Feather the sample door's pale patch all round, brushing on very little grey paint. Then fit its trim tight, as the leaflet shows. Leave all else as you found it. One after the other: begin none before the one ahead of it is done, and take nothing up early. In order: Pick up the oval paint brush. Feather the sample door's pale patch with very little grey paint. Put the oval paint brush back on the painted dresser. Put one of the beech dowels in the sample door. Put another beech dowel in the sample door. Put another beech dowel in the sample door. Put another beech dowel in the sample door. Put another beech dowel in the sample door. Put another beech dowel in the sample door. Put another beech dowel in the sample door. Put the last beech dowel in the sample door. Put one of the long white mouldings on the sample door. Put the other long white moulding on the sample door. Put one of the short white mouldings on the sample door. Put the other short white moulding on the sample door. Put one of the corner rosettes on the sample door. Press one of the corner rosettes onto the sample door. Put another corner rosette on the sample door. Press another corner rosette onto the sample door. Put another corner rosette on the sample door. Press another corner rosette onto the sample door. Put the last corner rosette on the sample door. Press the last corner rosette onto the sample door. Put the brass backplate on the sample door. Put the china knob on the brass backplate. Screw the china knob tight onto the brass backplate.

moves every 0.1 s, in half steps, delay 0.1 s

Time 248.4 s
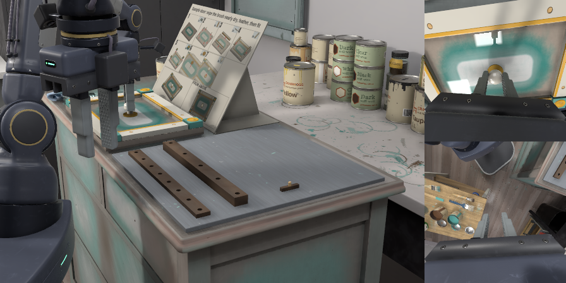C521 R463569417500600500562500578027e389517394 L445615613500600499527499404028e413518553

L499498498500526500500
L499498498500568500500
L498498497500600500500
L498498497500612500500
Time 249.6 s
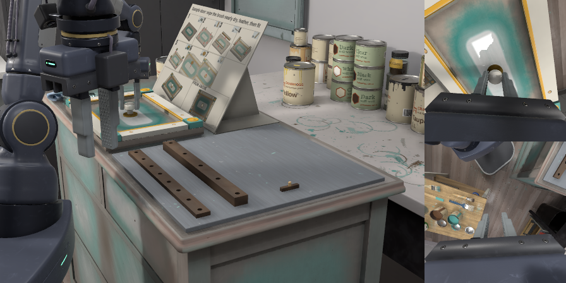C521 R463569417500600500562500578027e389517394 L445616613499600500402499522028e413518553

L496498498500614500500
L496498498500614500500
L496498498500614500500
L497498500500612500500
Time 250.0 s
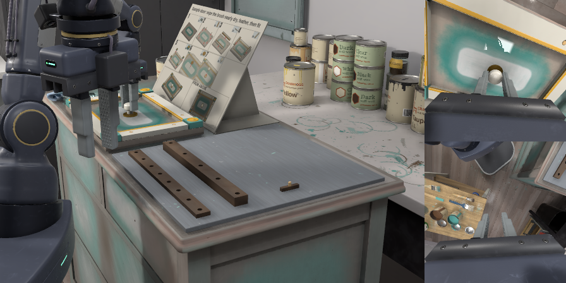C521 R463569417500600500562500578027e389517394 L445616613500600500450499586028e412518553

L497498500500614500500
L497498500500612500500
L497496500500614500500
L497496500500612500500
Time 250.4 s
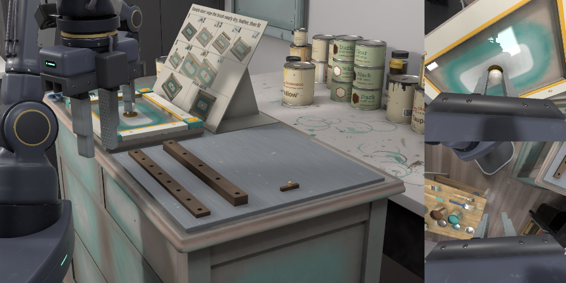C521 R463569417500600500562500578027e389517394 L445616613500600500530499595028e412518553

L497496500500610500500
L497496500500614500500
L497496500500588500500
L497496500500546500500
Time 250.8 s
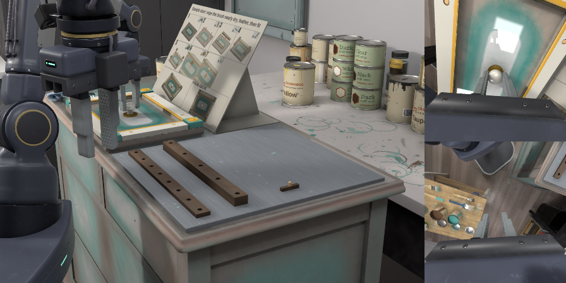C521 R463569417500600500562500578027e389517394 L445616613501600500587499549028e412518553

hold
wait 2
L497496500500500500515
L497496500500500500509
hold
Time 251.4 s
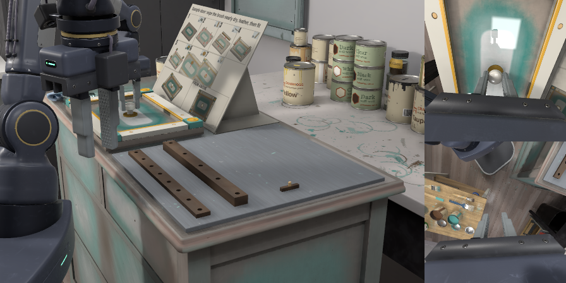C521 R463569417500600500562500578027e389517394 L445616613501600500590499544028e412518553

hold
hold
hold
hold
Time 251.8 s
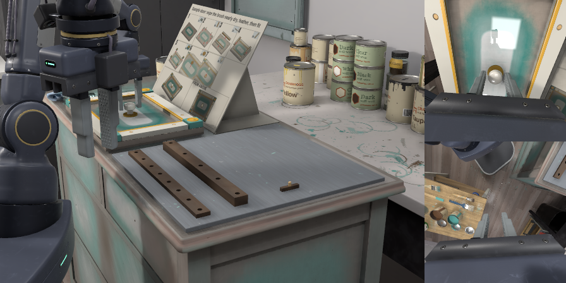C521 R463569417500600500562500578027e389517394 L445615613501600500590499544037e412518553

hold
L499500498500476500500
L499500498500432500500
L499498498500400500500
L499498498500388500500
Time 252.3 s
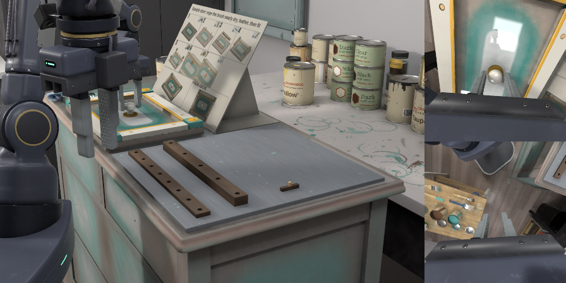C521 R463569417500600500562500578027e389517394 L445615613501600500571500570037e412518553

L497498500500388500500
L497498500500386500500
L499498498500386500500
L499500498500386500500
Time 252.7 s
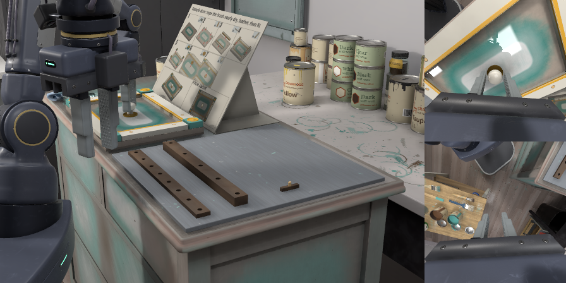C521 R463569417500600500562500578027e389517394 L445615613500600500498500600037e412518553

L498500497500386500500
L497498500500388500500
L497498500500388500500
L499498498500388500500
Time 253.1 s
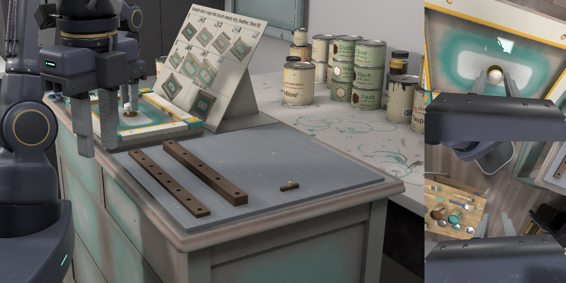C521 R463569417500600500562500578027e389517394 L445615613499600500425499566037e413518553

L498498497500388500500
L499498498500388500500
L499500498500386500500
L499500498502388499500
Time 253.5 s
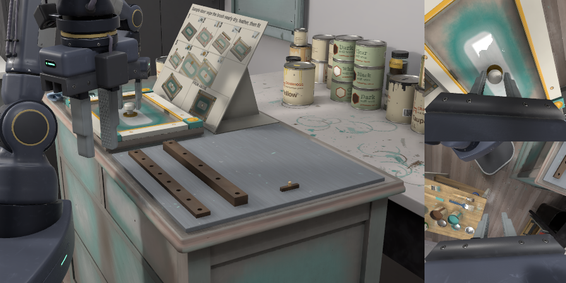C521 R463569417500600500562500578027e389517394 L445615613499600500400499491037e413518553

L497498500502386499500
L497498500499388498500
L499498498499388498500
L499498498500386500500
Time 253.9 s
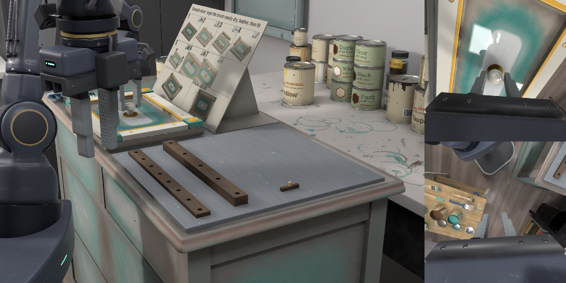C521 R463569417500600500562500578027e389517394 L445615613500600499439499421037e413518553

L497498500500386500500
L499500498500388500500
L499500498500414500500
L499498498500456500500
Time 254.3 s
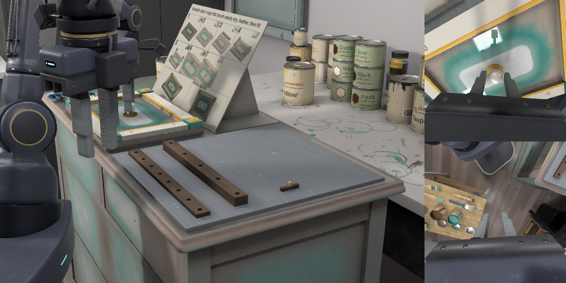C521 R463569417500600500562500578027e389517394 L445615613500600499516499401037e413518553

L497498500
hold
L497498500502502499463
hold
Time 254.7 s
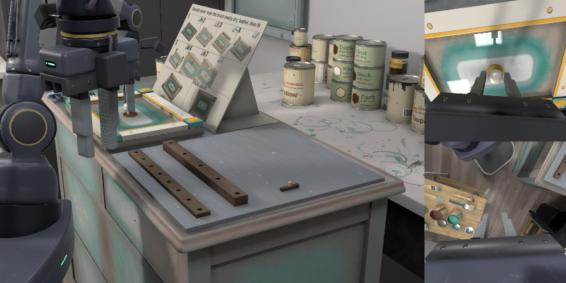C521 R463569417500600500562500578027e389517394 L445615613500600499527499404037e413518553

L499498498500500500500
hold
hold
hold
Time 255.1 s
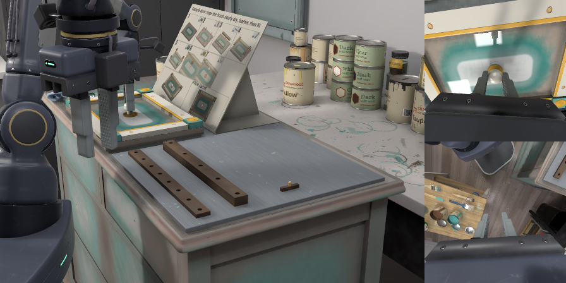C521 R463569417500600500562500578027e389517394 L445615613500600499527499404028e413518553

L499500498500524500500
L499500498500568500500
L499500498500602500500
L499500498500612500500
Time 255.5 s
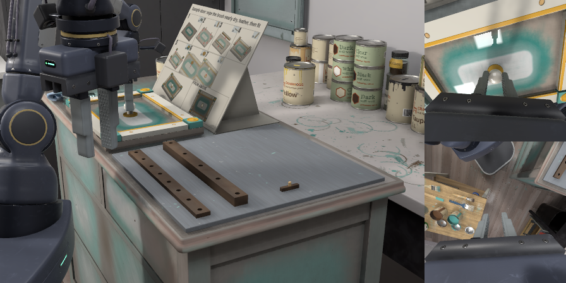C521 R463569417500600500562500578027e389517394 L445615613500600499496499400028e413518553

L499500498500614500500
L498500497500614500500
L498498497500614500500
L498498497500612500500
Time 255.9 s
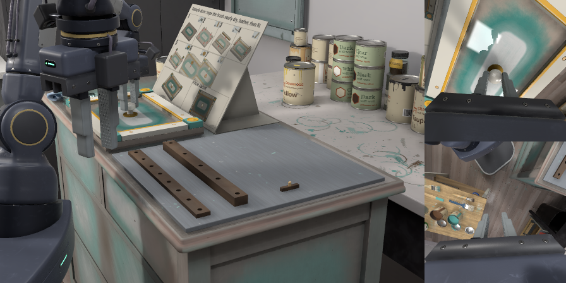C521 R463569417500600500562500578027e389517394 L445615613500600499423499436027e413518553

L498498497500610500500
L498498497500614500500
L498498497500612500500
L498498497500614500500
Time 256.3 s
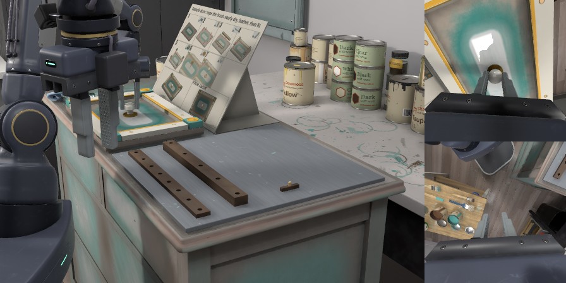C521 R463569417500600500562500578027e389517394 L445615613500600500401500512027e413518553

L496498498500612500500
L496498498500614500500
L496498498500614500500
L496498498500612500500
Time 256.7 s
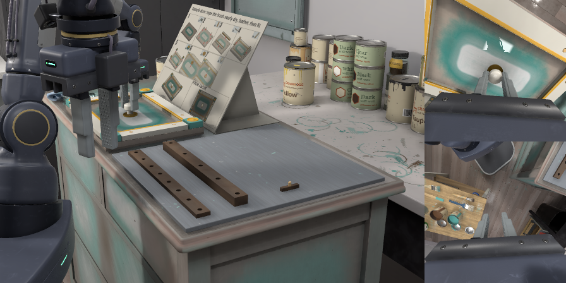C521 R463569417500600500562500578027e389517394 L445615613500600500441500581027e412518553

L496498498500614500500
L496498498500612500500
L496498498500614500500
L497498500500612500500
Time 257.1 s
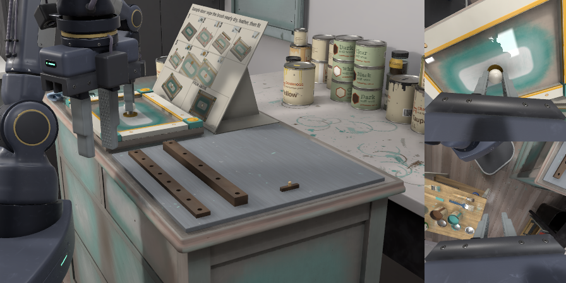C521 R463569417500600500562500578027e389517394 L445615613500600500520500598027e412518553

L497498500500612500500
L497498500500614500500
L497498500500588500500
L497498500500546500500
